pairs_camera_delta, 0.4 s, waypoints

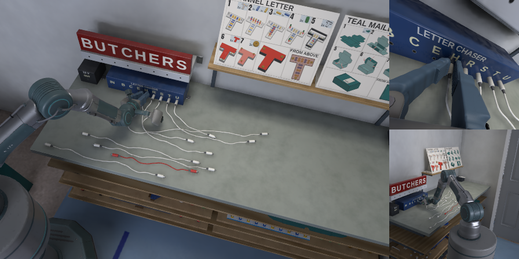R -242 -172 1578, 32 -49 81, 95 19 -26, 10. Base. Camera 1255, 7 -57 -82

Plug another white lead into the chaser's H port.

position x=+1 y=-3 z=+2 rotation rx=+0.7 ry=+0.3 rz=-0.1 grip=-9 | base forward=+0 left=+1 turn_left=+0.1
